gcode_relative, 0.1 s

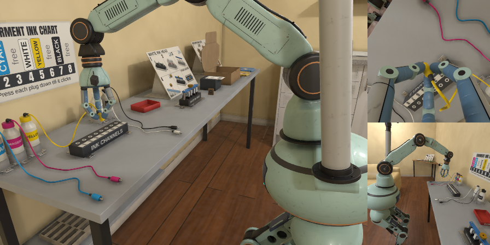R 555 168 157, -9 9 -99, 97 24 -6, 9, tips 0 -15 144, 10 5 145, -11 6 145. Base. Camera -29 779 431, 40 -84 -36, -91 -42 -2

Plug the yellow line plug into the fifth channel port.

G91 G1 X15.4 Y-12.9 Z9.6 A1.2 B-2.3 C2.7 S13.4
M100 (index) -0.3 1.5 0.0
M100 (middle) 0.8 -0.1 -0.9
